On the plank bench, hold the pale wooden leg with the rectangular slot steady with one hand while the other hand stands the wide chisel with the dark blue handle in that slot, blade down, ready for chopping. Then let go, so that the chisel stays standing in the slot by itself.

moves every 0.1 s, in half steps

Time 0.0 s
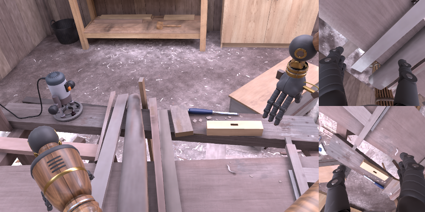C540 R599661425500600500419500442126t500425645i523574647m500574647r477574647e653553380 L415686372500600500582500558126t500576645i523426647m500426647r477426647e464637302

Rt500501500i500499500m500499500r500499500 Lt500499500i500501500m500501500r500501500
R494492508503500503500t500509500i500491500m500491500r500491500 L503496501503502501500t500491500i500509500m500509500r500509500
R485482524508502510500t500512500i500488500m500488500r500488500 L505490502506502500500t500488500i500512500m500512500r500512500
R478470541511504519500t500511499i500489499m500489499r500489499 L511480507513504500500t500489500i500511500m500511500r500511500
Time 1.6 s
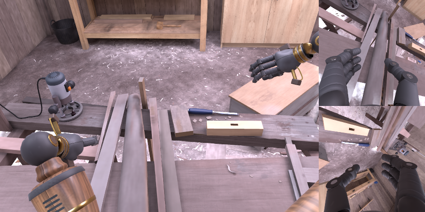C540 R583646456436569533424447462052t500462645i523532647m500532647r477532647e670582371 L431651386506573568596477516056t500540645i523466647m500466647r477466647e470653287

R490506525503516533500t500509499i500494499m500494499r500494499e509576484 L524448521535516503500t500490498i500507499m500507499r500507499
R491508524503516533500t500502500i500499500m500499500r500499500e505576483 L524448521533516503500t500498500i500501500m500501500r500501500
R491510522503516533500t500509498i500496499m500496499r500496499 L524448521533514503500t500490499i500504499m500504499r500504499
R491514522500518532500t500502500i500502500m500502500r500502500 L524448519535514503500t500499500i500498500m500498500r500498500
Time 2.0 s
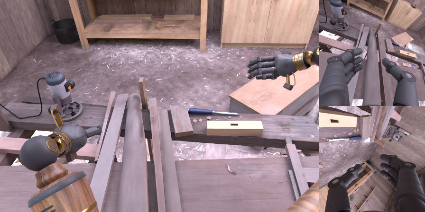C540 R581648461425551543435430470043t500467644i523528646m500528646r477528646e671599367 L437639391513554583598478499046t500533644i523470646m500470646r477470646e471655284

R490518518500518532500 L524448519535516503500i500498500m500498500r500498500
R487520517500518532500 L524450519535516503500
R485522518498518530500 L524450521535516503500
R483524517496520531500 L525448523533516503500
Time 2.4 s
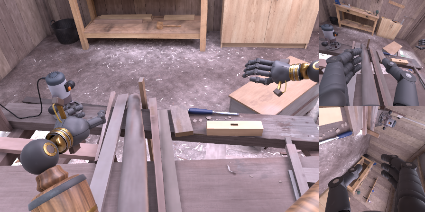C540 R578652466422533553450416479045t500467645i523530646m500530646r477530646e668617363 L443627396523531592597483482049t500534644i523468646m500468646r477468646e471656283

R480526515496520531500 L525446523533516503500t500501501
R479528512496520531500 L524448521534516501500
R476530510495520529500 L524450521534516501500
R472532510493520530500 L522448522535514503500
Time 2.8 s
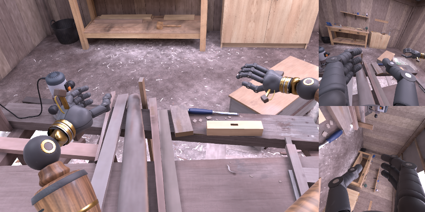C540 R573658469425517564469406489045t500467645i523530646m500530646r477530646e659634358 L448615401534508594594491467050t500535645i523468646m500468646r477468646e471654285

R467532509492520530500 L522448522535514503500
R462536507491520529500 L525448523533516503500
R458536506490520527500 L525450523533516503500
R451536506488520527500 L525448523535516503500
